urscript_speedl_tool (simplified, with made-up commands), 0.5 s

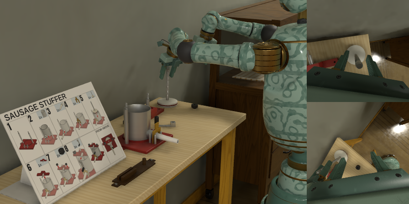R 224 532 2275, -25 96 8, 92 21 34, 71. L 65 582 2183, -23 93 30, 80 0 60, 50. Base. Camera 727, 0 31 95, 100 0 0

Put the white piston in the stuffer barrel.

right: speedl(in_tool([0.000, 0.000, 0.000, 0.00, 0.00, 0.00]), a=5)
right: rq_move(90)
left: speedl(in_tool([-0.002, 0.000, 0.001, 0.00, 0.00, 0.00]), a=5)
left: rq_move(255)
set_base([0.000, 0.000, 0.000])
